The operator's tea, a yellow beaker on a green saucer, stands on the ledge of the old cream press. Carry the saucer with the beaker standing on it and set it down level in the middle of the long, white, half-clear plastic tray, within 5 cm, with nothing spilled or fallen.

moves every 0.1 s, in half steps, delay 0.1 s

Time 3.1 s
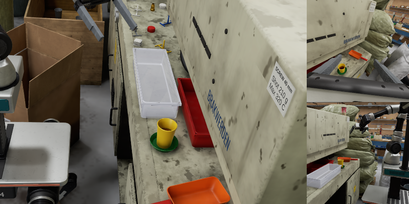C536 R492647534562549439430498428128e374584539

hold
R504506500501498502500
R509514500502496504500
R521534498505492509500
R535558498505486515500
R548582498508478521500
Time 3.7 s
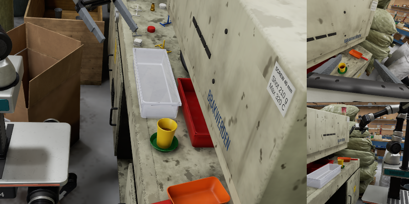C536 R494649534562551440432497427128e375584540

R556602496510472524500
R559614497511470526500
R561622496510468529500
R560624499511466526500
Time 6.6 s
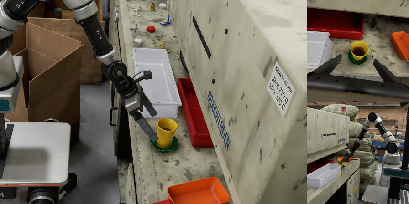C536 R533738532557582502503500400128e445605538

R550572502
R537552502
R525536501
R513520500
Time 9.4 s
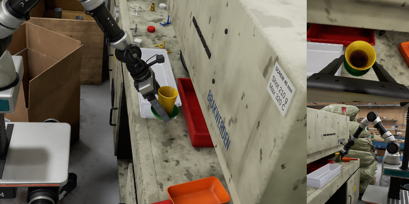C536 R541728552557582503505500400106e444604546

R484494620500496500500
R484498620
R485500622502496499500
R485500622500496500500
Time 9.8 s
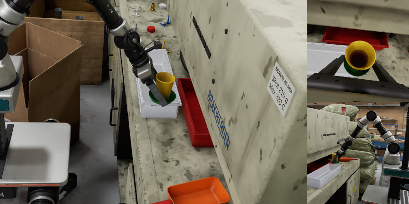C536 R538727572557582504507500400106e441602561

R484500620500494500500
R483500621
R483502621500496500500
R483500623502496499500
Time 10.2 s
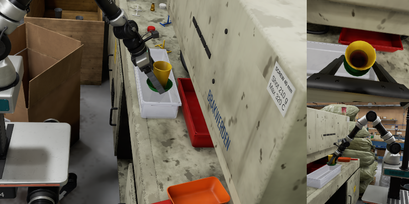C536 R536727592557582506510500401106e437604575

R484500615
R485500608501496497500e479518564
R487502594500496500500e481518556
R490500577500496500500e485516546
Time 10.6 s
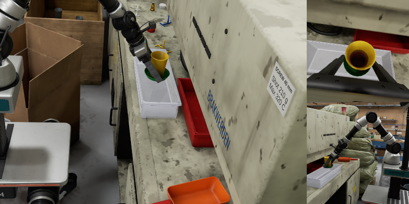C536 R533728612557582507512500401106e434606586

R494500555e490512530
R496498536e495508516
hold
R497500508
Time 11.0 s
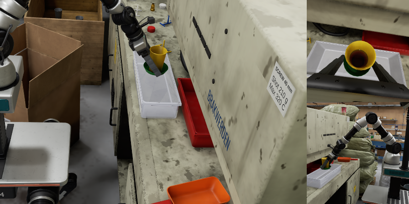C536 R532728621557582508513500401106e432609593

hold
hold
hold
R501506497
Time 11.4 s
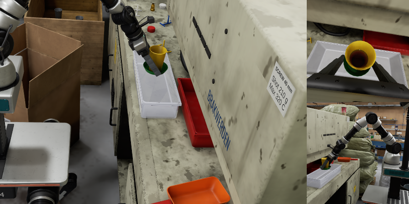C536 R532728622557582508513500401106e432609593

R502514499
R501528497
R500542500
R500560500
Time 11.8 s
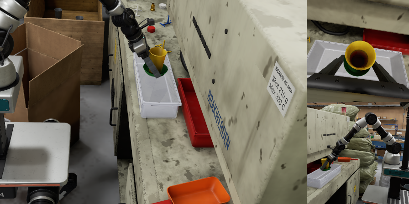C536 R532731621557582508513500401106e433610594

R500574500
R502576499
R501572497
R500560500
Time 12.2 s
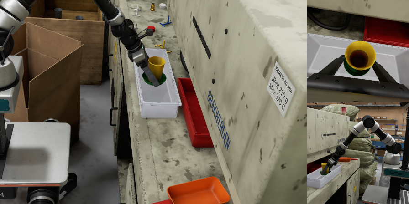C536 R532743621557582508513500401106e435617600

R500548500
R500534500
R499524498
R500514500
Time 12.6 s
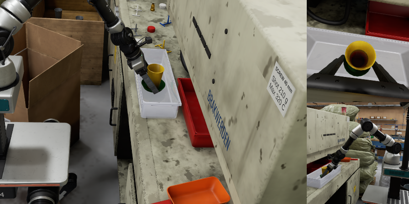C536 R532751621557582508513500401106e437624605

R500508500
hold
hold
R498504501500500500522
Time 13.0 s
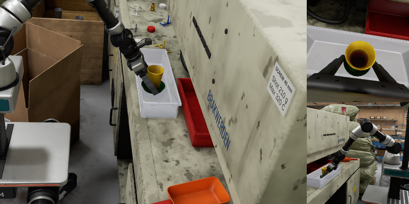C536 R532752621557582507513500401106e437625606

hold
hold
hold
R499498498
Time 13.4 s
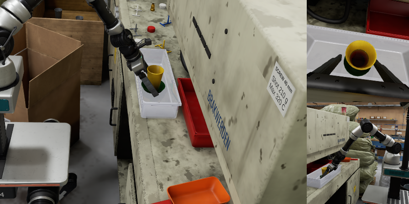C536 R532753621557582507513500401128e437626607

R497490499
R495478498
R488454499
R481430498
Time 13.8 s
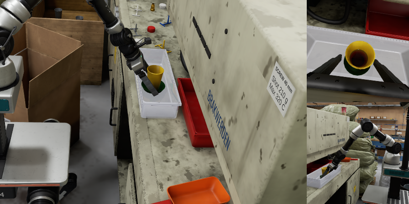C536 R532750621557582507513500401128e437624606

R472406498
R463392494
R457382495
R452382493
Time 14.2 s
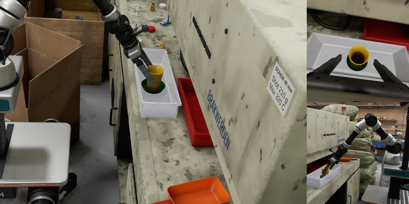C536 R527735620557582508513500401128e430613600

R454392494
R459408494
R469432496
R479456497
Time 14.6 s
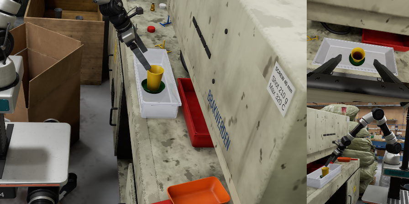C536 R519717620557582508513500401128e420600590

R489476496
hold
hold
hold
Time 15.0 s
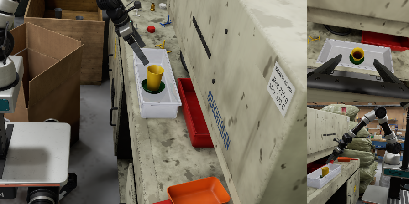C536 R517712619557582507513500401128e416597586

hold
hold
hold
hold
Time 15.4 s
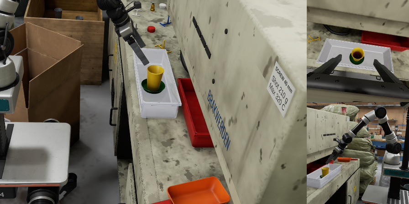C536 R517713619557582507513500401128e417597585

hold
hold
hold
hold
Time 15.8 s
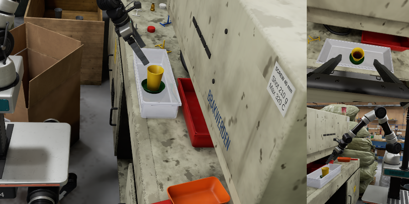C536 R517713619557582507513500401128e417597585

done
